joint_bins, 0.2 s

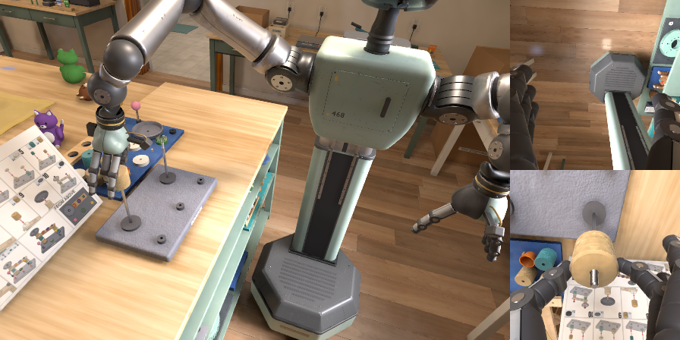R joints -25 131 7 92 -66 28 100, 492 -563 1075, 3 -13 -99, 98 20 0, 43, tips 0 -32 145, 23 78 145, 0 29 146, -23 79 145. L joints 143 49 -127 129 -74 29 -107, 416 250 1089, 0 0 -100, 0 -100 0, 126, tips 0 76 145, 23 -74 147, 0 -74 147, -23 -74 147. Torso joints 743. Base. Camera 987 -59 1611, -75 -20 -63, -31 95 7

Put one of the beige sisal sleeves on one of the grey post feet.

125 130 129 152 131 91 152 58 128 128 128 128 128 128 128 128 128 128 128 128 128 128 128 128 128 128 128 255 128 128 128 128 128 128 128 128 128 128 128 128 128 128 128 128
